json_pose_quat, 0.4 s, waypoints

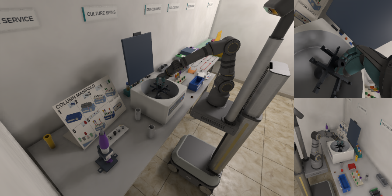R 445 201 966, -1 1 -100, 99 -16 -1, 26, tips 13 19 104, 18 56 105, 4 58 105. Base. Camera 23 1004 1517, 44 -67 -60, -81 -58 5
{"arm": {"position": [0.445, 0.201, 0.966], "rotation": [0.006, -0.763, -0.647, 0.000], "gripper": 0.026, "thumb": [0.013, 0.019, 0.104], "index": [0.018, 0.056, 0.105], "middle": [0.004, 0.058, 0.105]}, "base": [0.000, 0.000, 0.000]}

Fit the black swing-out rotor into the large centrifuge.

{"arm": {"position": [0.447, 0.201, 0.953], "rotation": [0.003, -0.757, -0.653, 0.005], "gripper": 0.011, "thumb": [0.014, 0.044, 0.095], "index": [0.017, 0.040, 0.099], "middle": [0.004, 0.049, 0.101]}}
